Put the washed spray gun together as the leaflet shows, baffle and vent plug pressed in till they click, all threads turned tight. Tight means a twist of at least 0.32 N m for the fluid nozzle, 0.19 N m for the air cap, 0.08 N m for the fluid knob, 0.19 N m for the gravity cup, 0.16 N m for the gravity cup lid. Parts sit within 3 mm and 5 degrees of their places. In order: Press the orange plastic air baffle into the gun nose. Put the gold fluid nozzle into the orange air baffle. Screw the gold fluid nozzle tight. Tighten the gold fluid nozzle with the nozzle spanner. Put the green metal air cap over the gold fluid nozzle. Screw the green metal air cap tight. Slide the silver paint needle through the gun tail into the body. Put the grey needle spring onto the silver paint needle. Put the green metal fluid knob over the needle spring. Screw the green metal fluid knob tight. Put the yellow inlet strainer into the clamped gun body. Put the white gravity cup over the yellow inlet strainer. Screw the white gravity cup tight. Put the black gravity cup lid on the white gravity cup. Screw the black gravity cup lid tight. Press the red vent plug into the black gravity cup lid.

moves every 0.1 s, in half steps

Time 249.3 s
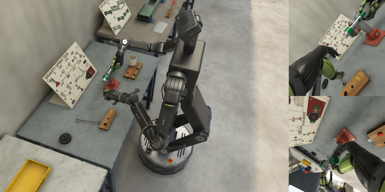C550 R454778546468500405486599505035t515522624i523572625m506572625r490540563l479539557e550763589 L460781471460591512571539442062t515492624i524415626m507414625r490460566l479461560e536769390

R472526511511500534500t500499500r500500502l500500502
R477530508511500534500r500500502
R489532503511500534500t501505500r500500502l500500501
R502528499511500532500t498508499l500500502
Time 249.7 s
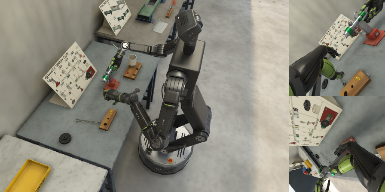C550 R449784548468499405461591512040t522517625i523572625m506572625r490540565l479539558e551766586 L459781471460591512571539442062t515492624i524415626m507414625r490460566l479461560e536769390

R516520494513500533500t494509499
R528508489513500535500t490506499
R529492487510500536500t488500500
R520472489510500536500t491495501
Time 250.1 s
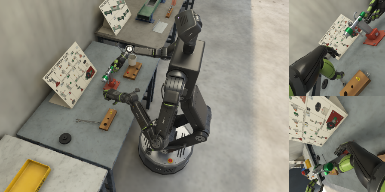C550 R453785547468500405440577520027t512530623i523572625m506572625r490540566l478539560e560772584 L460781471460591512571539442062t515492624i524415626m507414625r490460566l479461560e537769390

R509462492510500536500t496492501
R492462500510500536500t500491501
R480468505509500534500t504493501
R470476510509500534500t507496501
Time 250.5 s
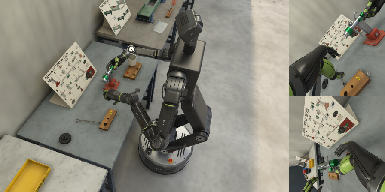C550 R451778546469500405422557526042t506515624i523572625m506572625r490540566l478539560e563774583 L460781471460591512571539442062t515492624i524415626m507414625r490460566l479461560e536769390

R468488511511500534500t509501501
R470504510511500534500t510508500
R479518508510502530500t506513500
R495530503505500518500t500515499
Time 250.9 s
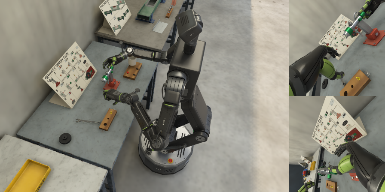C550 R446778549468500405411536530041t524516625i523572625m506572625r490540566l478539560e559775577 L460781471460591512571539442062t515492624i524415626m507414625r490460566l479461560e536769390

R511532497502500507500t495514499
R526526491
R535510487t489500500
R534492485t491494501
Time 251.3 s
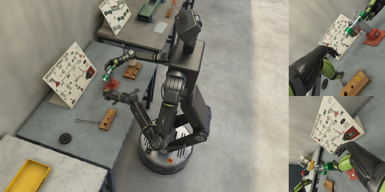C550 R450783548468500405411534530022t515535622i523572625m506572625r490540566l478539560e563778576 L459781471460591512571539442062t515492624i524415626m507414625r490460566l479461560e536769390

R527478487t494489502
R513468491t499485502
R497466495t504485502
R482470503t509490501
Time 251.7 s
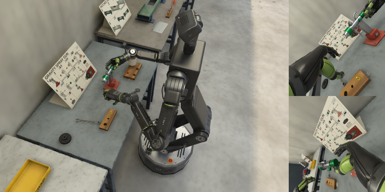C550 R452778546468500405411534530039t506519623i523572625m506572625r490540566l478539560e565778577 L460781471460591512571539442062t515492624i524415626m507414625r490460566l479461560e537769390

R474486509t510497501
R472502511t508503501
R477516508t505507500
R488528505t502511500
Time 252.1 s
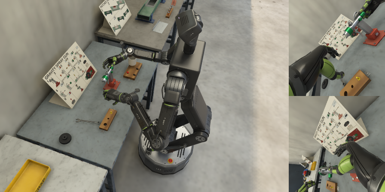C550 R446777548468499405411534530045t522512625i523572625m506572625r490540566l478539560e560776577 L460781471460591512571539442062t515492624i524415626m507414625r490460566l479461560e536769390

R502534501t497512499
R516532494t493510499
R528526489t491505500
R536512485t489498501
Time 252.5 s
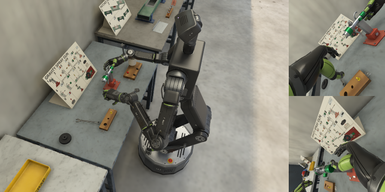C550 R448782548468500405411535530022t522535622i523572625m506572625r490540566l478539560e561777575 L459781471460591512571539442062t515492624i524415626m507414625r490460566l479461560e536769390

R534494483t487491502
R525476484t490484503
R514468489t495480503
R506476493t503481503
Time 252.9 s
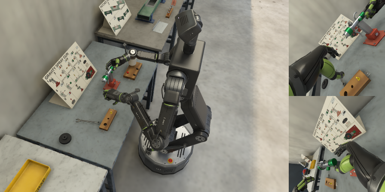C550 R452778546468500405411534530037t505520624i523572625m506572625r490540566l478539560e566778576 L460781471460591512571539442062t515492624i524415626m507414625r490460566l479461560e537769390

Rt508489501
Rt508496501
Rt505504500
Rt503507500
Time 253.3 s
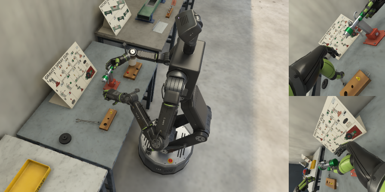C550 R452778546468500405411534530042t514515625i523572625m506572625r490540566l478539560e565778577 L459781471460591512571539442062t515492624i524415626m507414625r490460566l479461560e536769390

hold
R495492503t501506499
R484484506t501506499
R475488507t502508499
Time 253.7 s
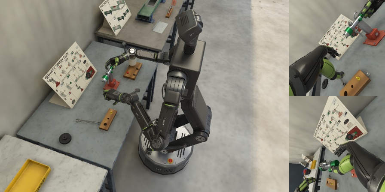C550 R450776546469500405411534530043t514515625i523572625m506572625r490540566l478539560e564777577 L460781471460591512571539442062t515492624i524415626m507414625r490460566l479461560e536769390

R470500510t503510499
R476516510t501512499
R486530506t497513498
R502534499t494509499
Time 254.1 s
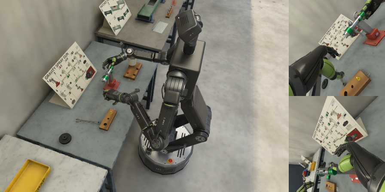C550 R445780548468500405411534530029t521528623i523572625m506572625r490540566l478539560e559776576 L459781471460591512571539442062t515492624i524415626m507414625r490460566l479461560e536769390

R519528493t492503499
R531514488t493497500
R535498487t495493501
R529480487t497490502e523502513
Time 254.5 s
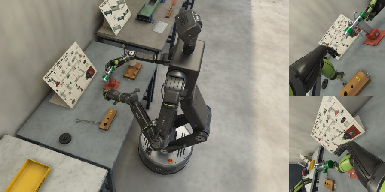C550 R451782546468500405411535530026t511531622i523572625m506572625r490540566l478539560e564778575 L460781471460591512571539442062t515492624i524415626m507414625r490460566l479461560e537769390

R515468492t500488503
R514470494t504489502
R521474492t509497502i500499500m500499500
R520488495t507502500i500496500m500496500
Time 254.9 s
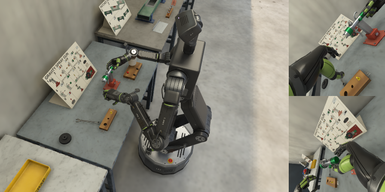C550 R455777545468500405411534530035t513522625i523572625m506572625r490540566l478539560e568778578 L460781471460591512571539442062t515492624i524415626m507414625r490460566l479461560e537769390

Rt503502500
Ri500496500m500496500
Ri500496500m500496500
Ri500496500m500496500
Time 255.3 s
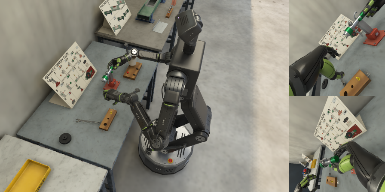C550 R455777545468500405411534530029t515523624i523566625m506566625r490540566l478539560e568778578 L460781471460591512571539442062t515492624i524415626m507414625r490460566l479461560e536769390

Ri500496500m500496500
Ri500496500m500496500
Ri500498500m500496500
Rt500504500i500499500m500499500
Rt501511498i499497499m500497498r500501499l500501498
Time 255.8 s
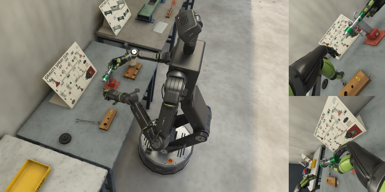C550 R455777545468500405411534530025t515523624i524564625m506563625r490540566l478539560e568778578 L460781471460591512571539442062t515492624i524415626m507414625r490460566l479461560e536769390

Rt501517496i499493498m500494497r500500497l501500497
Rt502517495i499491497m499492497l501501497
Rm499492497r500500497l501501497
Rt501516495i499490497m499490496r500500497
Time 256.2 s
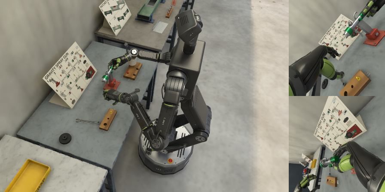C550 R455777545468500405411534530018t516530623i524563625m506562625r490540562l479540556e568778578 L460781471460591512571539442062t515492624i524415626m507414625r490460566l479461560e536769390

R504498501494500477500r500500497l500500498
R504498501483500445500i498490497r500500497l500500498e479484521
R501498502480500434500l500500498
R501498502486500454500r500501498l500501498
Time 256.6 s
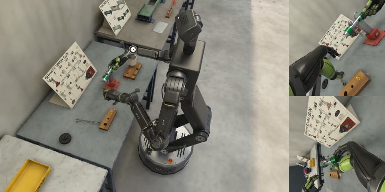C550 R455777545468500405426563525016t513530623i524562625m505561624r491540559l479540553e565775582 L460781471460591512571539442062t515492624i524415626m507414625r490460566l479461560e536769390

R504500501
R504500501499500496500t506516495r499501498l500501498
hold
hold
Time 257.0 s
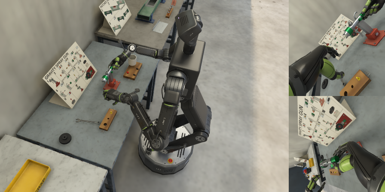C550 R455777545468500405431569523016t512530623i524561625m505561624r490541557l478541551e564774583 L460781471460591512571539442062t515492624i524415626m507414625r490460566l479461560e536769390

R504500501488500463500t506516495i498490497r500502499
R504498501478500433500
R503498503485500450500
R504498501495500480500t508516496
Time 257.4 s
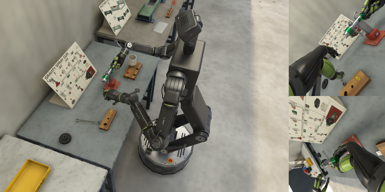C550 R454777545468500405456588515016t511530623i525561625m505561624r490543556l478541551e558770585 L459781471460591512571539442062t515492624i524415626m507414625r490460566l479461560e536769390

hold
hold
R502498501500500500500t510516495
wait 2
Rt511516495i497490496
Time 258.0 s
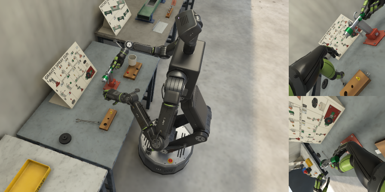C550 R454777545467501405458589515015t512530623i525560625m505561624r490543556l478541551e557770586 L460781471460591512571539442062t515492624i524415626m507414625r490460566l479461560e536769390

R502498501500500500500
Rt512517495
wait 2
Rt509516495m500492497 Lt500499500m500501500
Rt505508498i498495499m500496499 L502500501i500501500
Rt499500500i500501500m500501500 L502502501499502498500i500499500
Rt500498500i500502500m500501500 L502506499496504493500t500494500i500502500m500502500r500500499l500500499
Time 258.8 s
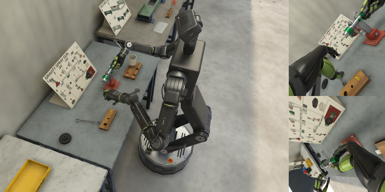C550 R454777545467501406457589515017t513529624i525561625m505562625r490543556l478541551e557770586 L460781471461591512571539441061t515491624i524415626m507415625r490460566l479461560e536768390

Rt501500500i500500499 L501510496496506491500t500496500i500504500m500504500r499500500l501500500
Rt501498500i500501500m500502500 L499514496495508488500m500504500
Ri500501500 L499514496493510488500t500498500i500500499m500501500
Rt501494500i500508500m500506500r500499504l500500502 L499516496493510488500t500493500i500502500m500503500r500500498l500500499
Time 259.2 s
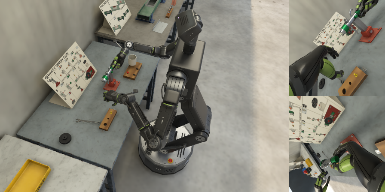C550 R454777545467501405458589515022t513527624i525563625m505564625r490543556l478541551e557770586 L460785470469595510571530436053t515487624i524418625m506419625r489460566l479461559e531765387

Ri499509500m501506500l500499503 L501516496496510486500t500496500i500505500m500505500r501500500l500500501
R503498503t501496500m501506500r500497504l501497504 L501516496496510486500t500497500l500500501
R507498506498498499500r500499505l501498505 L499516496493508488500t499497500i500505500m500505500l500500501
R510500515t501499500r500499505l500500503 L499516498493508488500i500505500m500504500
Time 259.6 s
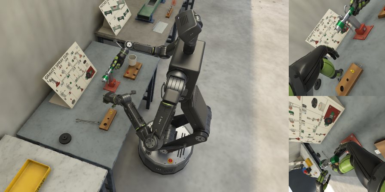C550 R455777545468500405458590515035t514522624i524572625m506571625r490540561l479539556e557770586 L460789469479597508568520430043t515482624i524423625m506424625r490460566l479461560e527761386

R511498526501498502500r500500504l500500503 L501516498494510486500t500497500i500505500m500505500
R514496531507496506500 L501516496494510486500t500497500i500505500m500504500
R514494531510492507500l500500502 L499514496493510488500t500496500i500505500m500505500
R514494525516488511500r500500501 L499516496493508488500i500504500
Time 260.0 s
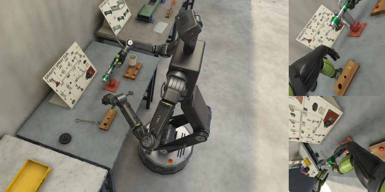C550 R458777551471503404455588517036t515521624i524572625m506572625r490540565l478539559e559768589 L460793468490599504564510424033t515478624i524430625m506430625r490460566l479461560e522759386

R513492518520484516500 L499518496495508488500t500496500i500504500m500504500
R515492513526482518500 L501522498497508489500t500496500i500503500
R515492513528480519500 L501528498496506491500t500496500m500502500
R514490510525480520500 L502532499497504495500i500502500m500502500r500500499l500500499
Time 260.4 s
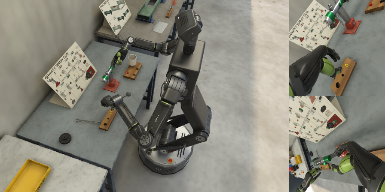C550 R461776554482518403442577525036t515521624i524572625m506572625r490540566l478539559e560765593 L460798467498600501561502420024t515473624i524434625m506434625r490460566l479461560e519759387

R514490510525480520500 L502532499499502498500i500501500m500501500r499500500
R514490508528480519500 L502524501t500497499i500502499m500502499r500500499
R514490508528482519500 L502514501t500499500i500499500m500499500r500500501
R514490508525480520500 L502506501500500500500i500499500
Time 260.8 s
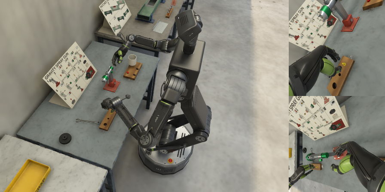C550 R464775556492536407428562530036t515521624i524572625m506572625r490540566l478539559e560763596 L460804467500600500560500420020t515471624i523436625m506436625r490460566l478461559e520760388

R514492508525480520500 Lm500499501
R514492508526480518500 Lt500501500
R514490510528480519500
R514490508527480520500
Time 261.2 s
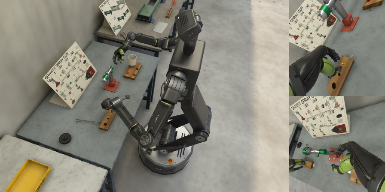C550 R467774559499554416416545529036t515521624i524572625m506572625r490540566l478539559e562760599 L460804467500600500560500420022t515472624i524435625m506434626r490460567l478461559e520760388

R517492507525482520500
R517492507526482518500 Lr500500499
R517490507528480519500
R515490506527480520500
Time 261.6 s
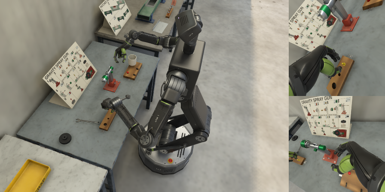C550 R469774561501568427408529525036t515521624i524572625m506572625r490540566l478539559e564758602 L460804467500600500560500420022t515472624i524435625m506435626r490460566l478461559e520760388

R517492507525480520500
R517494507526480518500
R517492507526480518500
R517492507526480518500
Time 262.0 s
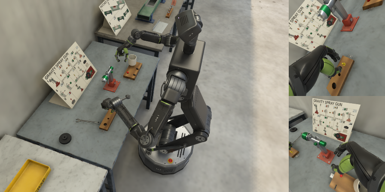C550 R473773563500584445401509513036t515521624i524572625m506572625r490540566l478539559e567756605 L460804467500600500560500420022t515472624i524435625m506435626r490460566l478461559e520760388

R517492507526482518500
R517492505527482520500
R517494505527480520500
R517494505526480518500
